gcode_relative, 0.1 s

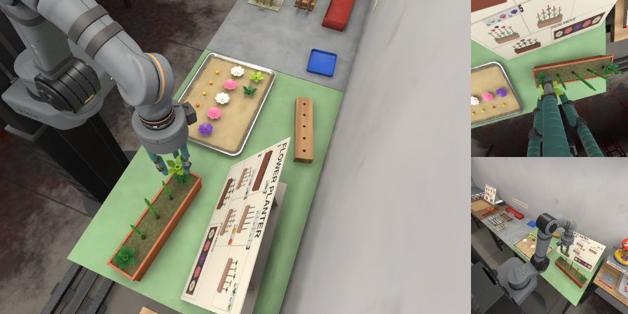R 473 -96 226, 1 1 -100, 45 -89 0, 44. Base. Camera 715 -353 871, -15 45 -88, 93 37 3

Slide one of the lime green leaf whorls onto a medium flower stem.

G91 G1 X-1.7 Y-13.3 Z0.0 A0.0 B0.1 C-1.0 S36.5
